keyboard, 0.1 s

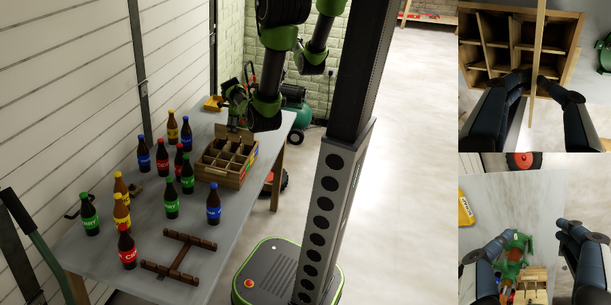R 260 797 1898, 0 100 0, 95 0 -32, 68, tips 0 -43 145, 12 42 147, -12 42 147. L 41 870 1459, -4 100 -8, 35 9 93, 0, tips 0 9 144, 12 -8 146, -12 -7 146. Base. Camera 1040, 1 56 83, 100 -2 0

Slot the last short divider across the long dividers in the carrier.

L> a1 f8 w1 k1 e1
